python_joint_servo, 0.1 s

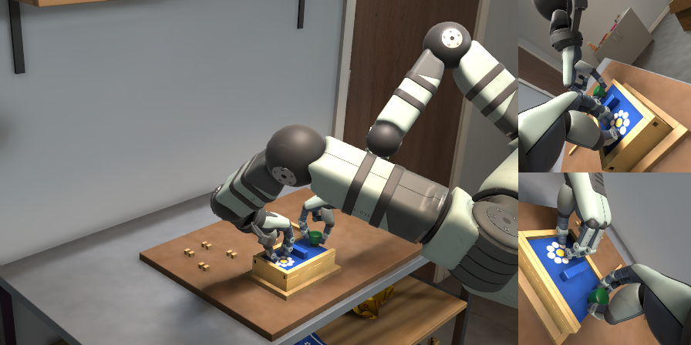R joints 132 3 42 118 43 17 16, 479 -53 87, 0 1 -100, 100 1 0, 22, tips 15 23 104, 20 57 105, 5 57 105, -8 35 48. L joints 113 16 24 80 -28 -45 -85, 508 45 77, -4 -20 -98, 19 96 -21, 14, tips 13 -26 104, 20 -53 105, 6 -52 105, -8 -34 55. Torso joints 734. Base. Camera -125 1116 771, 50 -78 -38, -83 -56 4
right.servo_j([2.300, 0.046, 0.726, 2.067, 0.745, 0.289, 0.281])
right.gripper.move(0.022)
right.move_thumb(0.015, 0.023, 0.104)
right.move_index(0.020, 0.057, 0.105)
right.move_middle(0.005, 0.057, 0.105)
right.move_ring(-0.008, 0.035, 0.048)
left.servo_j([1.979, 0.283, 0.411, 1.399, -0.487, -0.781, -1.477])
left.gripper.move(0.014)
left.move_thumb(0.013, -0.026, 0.104)
left.move_index(0.020, -0.053, 0.105)
left.move_middle(0.006, -0.052, 0.105)
left.move_ring(-0.008, -0.034, 0.055)
torso.move(0.734)
base.move(0.000, 0.000, 0.000)

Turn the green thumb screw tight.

right.servo_j([2.255, -0.123, 0.808, 1.928, 1.047, 0.065, 0.774])
right.gripper.move(0.007)
right.move_thumb(0.012, 0.037, 0.100)
right.move_index(0.019, 0.050, 0.103)
right.move_middle(0.005, 0.049, 0.102)
right.move_ring(-0.008, 0.035, 0.047)
left.servo_j([1.974, 0.282, 0.411, 1.398, -0.486, -0.779, -1.478])
left.gripper.move(0.016)
left.move_thumb(0.013, -0.024, 0.105)
left.move_index(0.020, -0.053, 0.106)
left.move_middle(0.006, -0.052, 0.106)
